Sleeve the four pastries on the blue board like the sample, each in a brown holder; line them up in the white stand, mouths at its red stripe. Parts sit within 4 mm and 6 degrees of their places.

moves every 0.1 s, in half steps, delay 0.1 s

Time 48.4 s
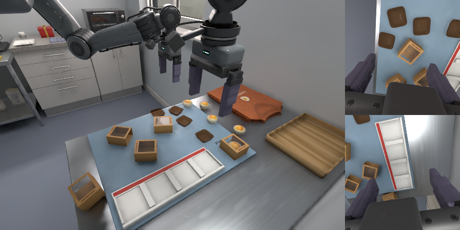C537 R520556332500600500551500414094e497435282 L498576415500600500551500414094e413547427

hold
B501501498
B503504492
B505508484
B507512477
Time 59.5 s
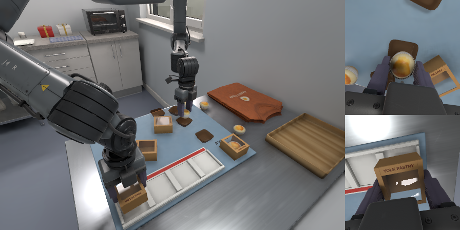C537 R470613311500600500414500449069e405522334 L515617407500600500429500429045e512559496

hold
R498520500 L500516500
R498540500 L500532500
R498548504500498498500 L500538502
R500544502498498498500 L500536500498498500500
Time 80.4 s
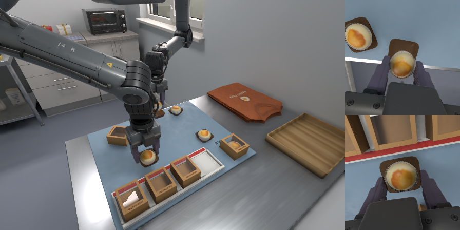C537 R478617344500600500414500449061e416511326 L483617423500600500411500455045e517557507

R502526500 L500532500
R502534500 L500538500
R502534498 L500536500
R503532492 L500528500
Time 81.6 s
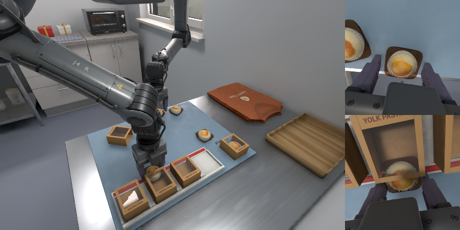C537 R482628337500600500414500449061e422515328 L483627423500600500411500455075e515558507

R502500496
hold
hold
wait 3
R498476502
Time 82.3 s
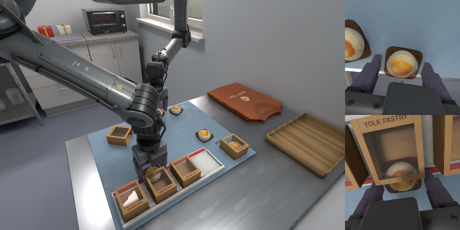C537 R483628336500600500414500449074e423515328 L483627423500600500411500455075e515558507

R493454509500496500500
R471454533500482500500
R445464563500466500510
R427478586500454500500e450482496
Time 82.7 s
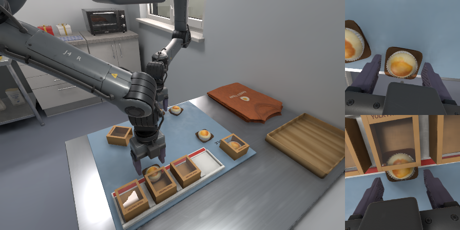C537 R478620341500600500419500441074e415511326 L483627423500600500411500455075e514558507

R423488593500450500500e454488500
R421492591500448500500e456494506
R421494593500448502500
R421494593500450502500
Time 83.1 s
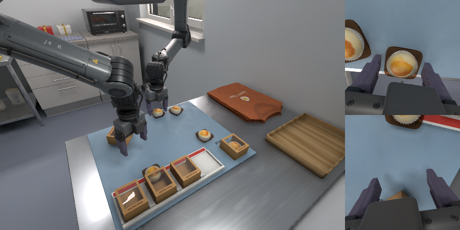C537 R464617358500600500443500418084e407509326 L483627423500600500411500455075e515558507

R427494586502452500500
R441494567502462500500
R460496547500474500500
R480498524500486500500
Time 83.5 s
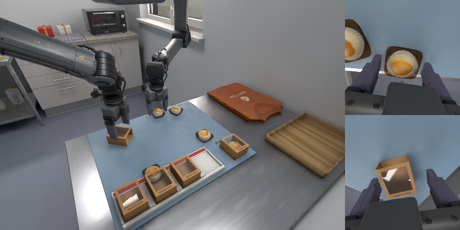C537 R448615377500600500475500403084e399510329 L483627424500600501411500455075e515558507

R493500509e502496498
R500500500
hold
R500504500 L500502500
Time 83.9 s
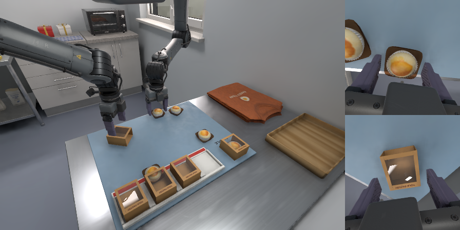C537 R445615380500600500481500402084e398510329 L483627423500600500411500455075e515557507

R502518500 L497506506
R504534500 L495510510
R502542502 L495512512
R502540500 L495510508498498498485
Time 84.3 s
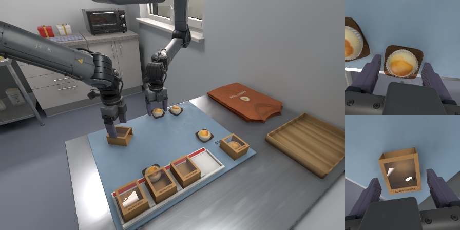C537 R446619380500600500481500402084e399512330 L482629425500600501411500455075e515557507

R500530500
R502520500500500498482 L500502502500500500500
R500512500
hold
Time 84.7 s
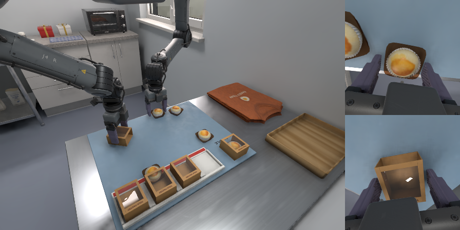C537 R446626380500600500481500402084e400515331 L482630426500600500411500454063e516557508

L500500498500500500495
L500500498
hold
hold
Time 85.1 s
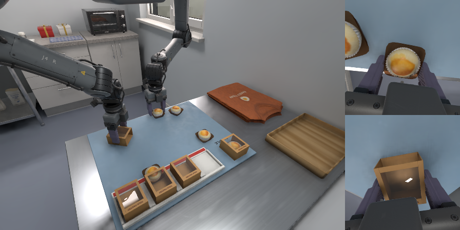C537 R446627380500600500481500402069e400515331 L482630426500600500411500454061e515557507

hold
R500500500500500500497
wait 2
R500478500 L502470496
R502454500 L505442490
R508434495500496502500e503474484 L507432485500502500500
R519428490500486502500e518474480 L505436490
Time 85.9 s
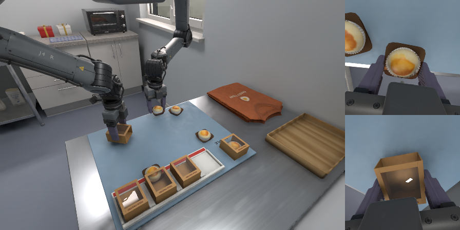C537 R446620380500600500482500402068e400511329 L482622424500600500411500455061e517557507

R550448480500460500500e545486482 L505460494
R582476469500436500500e577496482
R599494464498424500500e595500484
R603500461498422500500 L500500500
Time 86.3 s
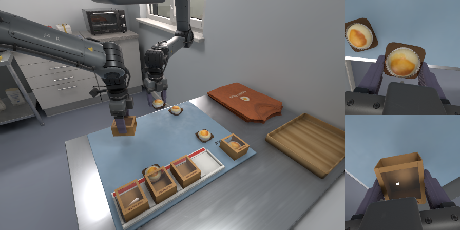C537 R459611375500600500517500401068e414509325 L483615423500600500411500455061e518557506

R601502461500422502500
R603504459500422500500
R603504461500420500500
R601502461500420500500e587482505
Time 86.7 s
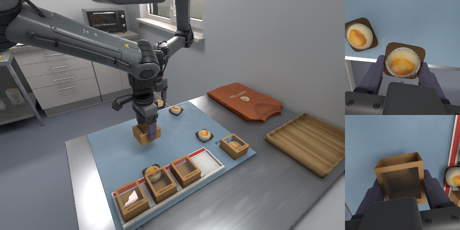C537 R482611366500600500570500429068e433508325 L483615423500600500411500455061e519557506

R601502461500420500500e587478509
R601502461500422500500e586482515
R603504461500422498500e584480519
R601502461500420498500
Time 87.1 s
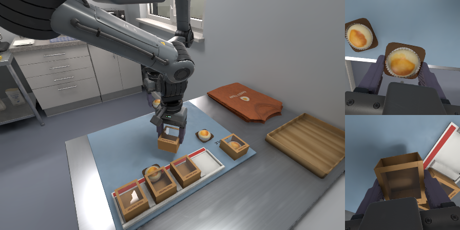C537 R502612359499600500597501474068e447505327 L483615423500600500411500455061e518557506

R599502462500420500500
R595502464500426500500
R578502471500440498500
R554500477498456498500
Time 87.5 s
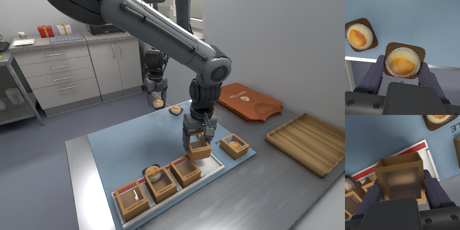C537 R524613351499600501595501532068e466501334 L483615423500600500411500455061e519557506

R525502488498478500500
R508500497500494500500
hold
hold
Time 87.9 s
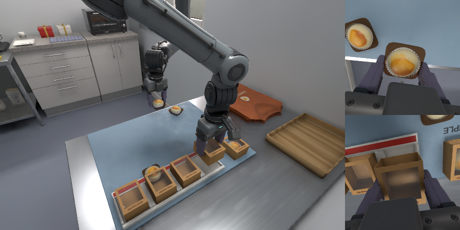C537 R531613348499600500586500551068e472500338 L483615423500600500411500455061e518557506

R500520500
R500542500
R498550502
R500544502
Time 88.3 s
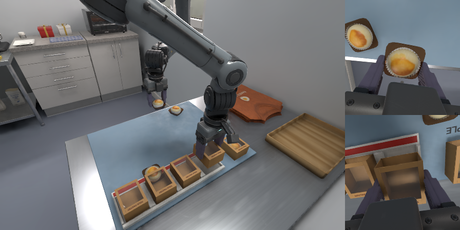C537 R531619348499600500586500551068e474504342 L483615423500600500411500455061e518557506

R500534500
R500524500500500498516
R500514500
hold
